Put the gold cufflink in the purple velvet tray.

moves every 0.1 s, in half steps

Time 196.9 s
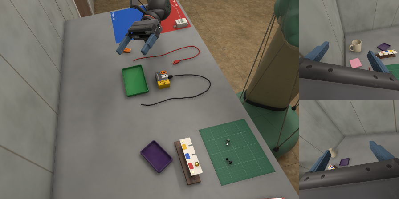C554 R473605378452517414421535550110e513495501 L568597252405524481491536593110e678679321

R503496502 L503496502
R510500490503500499500
R520504473508500498500
R534510448516498496500 L503498499
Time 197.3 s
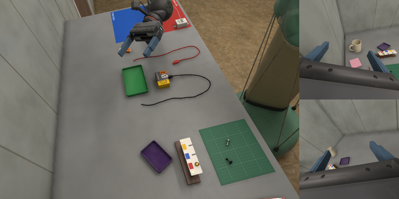C554 R475606374452521415422534552110e512495499 L568597252405524481491536593110e678679321

R547514426522498494500e462492430
R556518415525498493500e457486406
R557520413525500493500e454500411
R555520416525500493500e451526433
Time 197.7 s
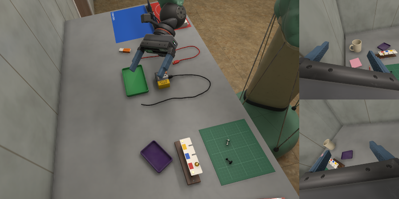C554 R486610355454538420423528557110e505492483 L568598251405524481491536593110e678679321

R556520419526498492500e448542442
R555522421526498492500e445546436 L501494505
R552522422525498493500e445548427
R551524423523498492483e448550419
